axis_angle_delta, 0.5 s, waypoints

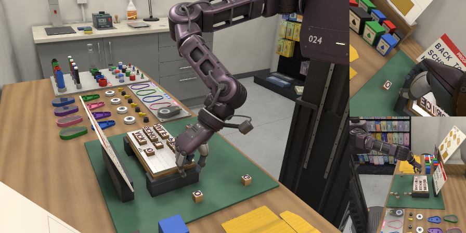R 508 -74 81, 0 -1 -100, 97 -23 0, 15, tips 13 20 104, 13 58 106, 5 36 62, -8 34 55, -18 33 50. Base. Camera 861 300 491, -56 -69 -46, -78 63 0

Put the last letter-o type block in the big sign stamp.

position: 0.0 2.5 -2.4; rotation: 0.72 0.32 -0.62 0.5; gripper: 1.5; thumb: 0.0 0.0 0.0; index: 0.0 0.0 0.0; middle: 0.0 0.0 0.0; ring: 0.0 0.0 0.0; little: 0.0 0.0 0.0
base: 0.0 0.0 0.0
